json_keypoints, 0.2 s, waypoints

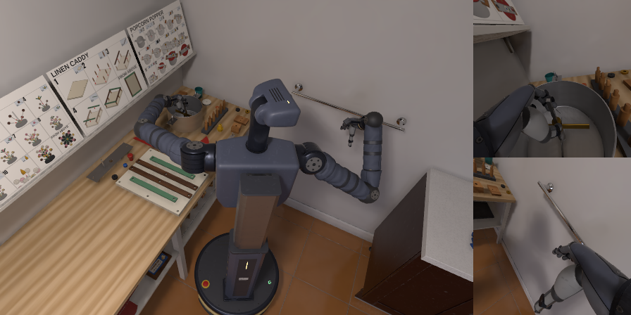R 330 -499 1119, 0 0 -100, 100 0 0, 96, tips 15 -12 123, 21 106 124, 4 106 125, -13 107 122, -28 104 102. L 718 327 955, 13 -43 -89, -97 11 -19, 33, tips 14 -23 124, 23 -70 125, 6 -71 125, -10 -40 66, -22 -39 60. Base. Camera -671 157 2090, 66 -8 -75, -5 -100 7
{"right": {"points": [330.6, -499.4, 1239.1, 272.5, -499.3, 1119.2, 388.5, -499.2, 1119.1], "thumb": [14.9, -12.0, 123.1], "index": [21.1, 105.7, 124.2], "middle": [4.0, 106.3, 125.3], "ring": [-12.5, 106.7, 121.6], "little": [-28.1, 104.4, 102.2]}, "left": {"points": [702.7, 379.1, 1061.7, 692.6, 330.1, 949.5, 743.8, 324.3, 959.7], "thumb": [14.5, -22.7, 124.0], "index": [23.4, -69.8, 125.2], "middle": [6.3, -70.8, 125.2], "ring": [-9.8, -40.0, 65.9], "little": [-21.6, -38.7, 59.5]}, "base": [0.0, 0.0, 0.000]}

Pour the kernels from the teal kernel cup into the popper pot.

{"right": {"points": [330.4, -499.9, 1238.9, 272.3, -499.9, 1118.9, 388.3, -499.7, 1118.9]}, "left": {"points": [698.9, 379.2, 1137.2, 690.0, 329.8, 1025.1, 741.4, 325.2, 1035.3], "thumb": [14.5, -22.2, 124.0], "index": [24.4, -70.2, 125.2], "middle": [6.8, -71.7, 125.1], "ring": [-9.8, -39.9, 65.8], "little": [-21.4, -38.7, 59.6]}}
